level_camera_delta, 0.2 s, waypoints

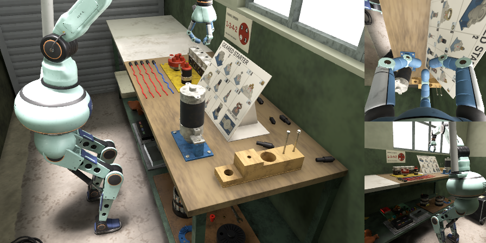R 85 410 1201, 0 100 0, 99 0 -14, 18, tips 0 -17 133, 15 8 133, -14 8 133. Base. Camera 1509, 0 55 84, 100 0 0

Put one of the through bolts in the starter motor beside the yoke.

R501500500500500500499t500500500i500500500m500500500 B508471499
